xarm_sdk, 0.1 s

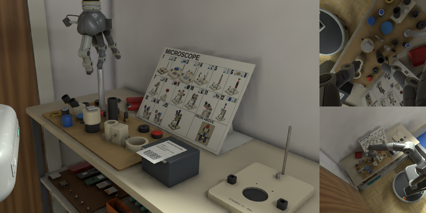R 394 525 241, 1 1 -100, 60 80 1, 49, tips 0 -43 175, 30 121 161, 0 30 177, -30 121 161. Base. Camera 225 -547 473, 33 88 -34, 94 -35 1
arm.set_servo_cartesian([394.0, 525.4, 240.8, 179.3, 0.1, 143.1])
arm.set_gripper_position(273)
arm.move_thumb(0.0, -42.7, 175.4)
arm.move_index(30.3, 120.6, 160.7)
arm.move_middle(0.0, 29.6, 176.9)
arm.move_ring(-30.3, 120.6, 160.7)
base.move(0.0, 0.0, 0.0)

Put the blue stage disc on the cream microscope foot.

arm.set_servo_cartesian([377.5, 578.2, 237.0, 178.9, 0.0, 139.2])
arm.set_gripper_position(224)
arm.move_thumb(0.0, -37.0, 175.5)
arm.move_index(30.3, 124.6, 157.1)
arm.move_middle(0.0, 30.0, 176.4)
arm.move_ring(-30.3, 124.6, 157.1)
